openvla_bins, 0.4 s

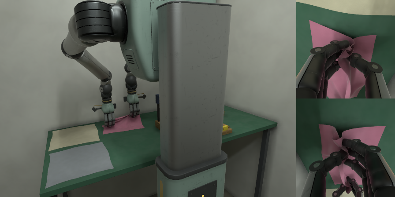R -99 109 1249, 4 97 25, 41 21 -89, 0, tips 0 -6 143, 23 1 144, 0 10 147, -23 -1 144. L -249 166 1197, 4 97 24, -41 -21 89, 0, tips 0 6 143, 23 -2 144, 0 -10 147, -23 -2 144. Base. Camera 490, -3 -96 -26

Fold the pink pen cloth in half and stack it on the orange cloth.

127 98 115 133 126 129 0 128 128 128 128 128 128 128 128 128 128 128 128 126 94 116 131 128 129 0 128 127 127 128 128 128 128 129 128 128 128 128 128 128 128
